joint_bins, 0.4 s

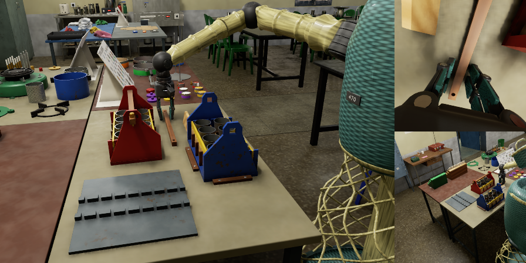R joints 115 71 47 98 95 70 -67, 687 -564 822, -1 -1 -100, 100 0 -1, 34. Torso joints 608. Base. Camera 808 785 1337, -17 -90 -41, -98 20 -1

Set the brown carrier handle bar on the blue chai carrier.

128 128 128 128 128 128 128 78 128 128 128 128
